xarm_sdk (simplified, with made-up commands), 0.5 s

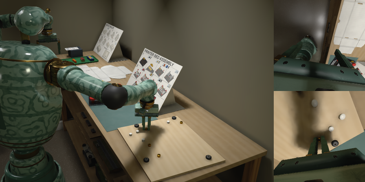R 315 -528 23, 0 0 -100, -48 88 0, 13. L 463 286 239, 0 0 -100, 78 -62 0, 110. Base. Camera -659 -1074 720, 78 48 -41, 53 -85 1
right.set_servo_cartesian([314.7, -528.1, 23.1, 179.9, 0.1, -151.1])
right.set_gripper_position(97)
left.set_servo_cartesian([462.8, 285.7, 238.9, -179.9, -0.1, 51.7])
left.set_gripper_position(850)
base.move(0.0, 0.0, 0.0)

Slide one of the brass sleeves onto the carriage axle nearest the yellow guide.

right.set_servo_cartesian([321.9, -517.4, 76.2, 179.9, 0.2, -151.1])
right.set_gripper_position(0)
left.set_servo_cartesian([462.9, 285.8, 238.9, -179.9, -0.1, 51.7])
